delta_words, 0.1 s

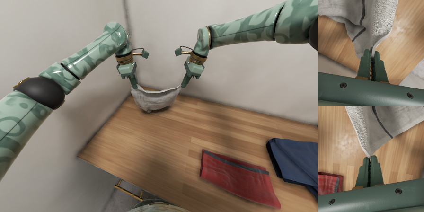R 124 307 447, -26 97 0, 0 0 100, 2. L -118 308 441, 15 99 -1, 0 -1 -100, 5. Base. Head 0 46. Camera 1394, 0 72 70, 100 0 0

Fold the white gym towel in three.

R up 23 tipaway 0 close 2 L up 22 tipaway 0 close 1 B500500500
